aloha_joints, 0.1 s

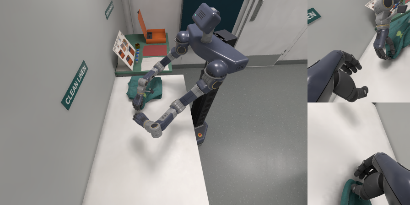R joints 30 41 -71 82 40 -59 -3, 536 -40 34, 0 0 -100, 75 67 0, 19, tips 15 29 125, 21 63 126, 4 63 125, -12 63 122, -28 63 109. L joints -3 48 40 68 36 -110 -83, 573 171 167, 14 -40 -91, -31 85 -42, 44, tips 15 -18 124, 21 -76 125, 4 -76 125, -13 -77 122, -28 -79 109. Torso joints 605. Base. Camera 626 716 1030, -17 -60 -78, -94 34 -5
[-0.059, 0.831, 0.699, 1.178, 0.627, -1.914, -1.441, 0.45, 0.015, -0.018, 0.124, 0.021, -0.076, 0.125, 0.004, -0.076, 0.125, -0.013, -0.077, 0.122, -0.028, -0.079, 0.109, 0.530, 0.719, -1.231, 1.423, 0.699, -1.032, -0.050, 0.20, 0.015, 0.029, 0.125, 0.021, 0.063, 0.126, 0.004, 0.063, 0.125, -0.012, 0.063, 0.122, -0.028, 0.063, 0.109, 0.605, 0.000, 0.000, 0.000]

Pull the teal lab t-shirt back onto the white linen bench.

[-0.059, 0.831, 0.699, 1.179, 0.627, -1.915, -1.441, 0.45, 0.015, -0.018, 0.124, 0.021, -0.076, 0.125, 0.004, -0.076, 0.125, -0.013, -0.077, 0.121, -0.027, -0.080, 0.109, 0.559, 0.739, -1.232, 1.424, 0.790, -1.037, -0.170, 0.26, 0.015, 0.028, 0.125, 0.021, 0.066, 0.126, 0.004, 0.065, 0.125, -0.012, 0.066, 0.122, -0.028, 0.068, 0.109, 0.605, 0.000, 0.000, 0.000]
